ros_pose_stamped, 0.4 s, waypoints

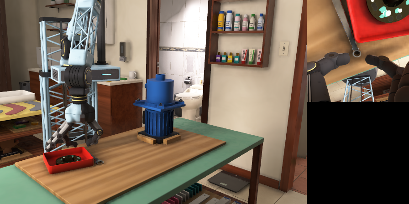R 632 -140 833, 0 2 -100, -25 -97 -2, 32, tips 0 -29 158, 30 123 158, 0 26 160, -30 125 157. Base. Camera 1687 -441 1240, -84 50 -21, 51 86 2
pose: {position: {x: 0.6316, y: -0.1397, z: 0.8331}, orientation: {x: -0.992, y: 0.126, z: 0.001, w: 0.008}}
gripper: {position: 0.0320}
thumb: {thumb_x: 0.0000, thumb_y: -0.0289, thumb_z: 0.1582}
index: {index_x: 0.0303, index_y: 0.1234, index_z: 0.1582}
middle: {middle_x: 0.0000, middle_y: 0.0264, middle_z: 0.1600}
ring: {ring_x: -0.0303, ring_y: 0.1246, ring_z: 0.1572}
base: {forward: 0.0000, left: 0.0000, turn_left: 0.000}

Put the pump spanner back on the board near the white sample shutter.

pose: {position: {x: 0.6304, y: -0.1385, z: 0.8119}, orientation: {x: -0.993, y: 0.121, z: 0.002, w: 0.008}}
thumb: {thumb_x: 0.0000, thumb_y: -0.0294, thumb_z: 0.1585}
index: {index_x: 0.0303, index_y: 0.1248, index_z: 0.1573}
middle: {middle_x: 0.0000, middle_y: 0.0271, middle_z: 0.1599}
ring: {ring_x: -0.0303, ring_y: 0.1249, ring_z: 0.1571}
